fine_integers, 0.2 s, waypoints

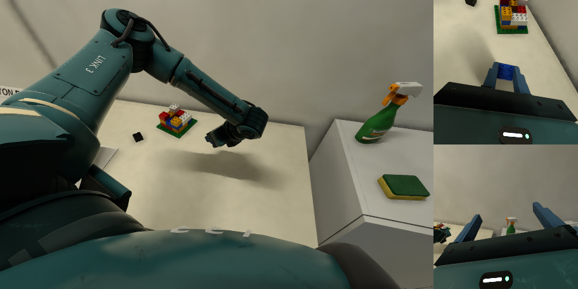R 456 -237 1280, 89 45 -7, 45 -84 30, 110. L 460 294 853, 18 67 -72, 96 -27 -1, 30. Base. Head 33 48. Camera 95 43 1299, 56 37 -74, 55 -84 0
45618,-23689,127959,-20513,-8422,-20629,11000,45969,29408,85275,-20394,-15419,-8128,3021,0,0,0,5766,8365

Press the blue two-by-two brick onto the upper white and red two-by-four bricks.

45618,-23682,127964,-20521,-8420,-20630,11000,48288,34331,85671,-19779,-15966,-8007,0,4,3,0,5783,8361
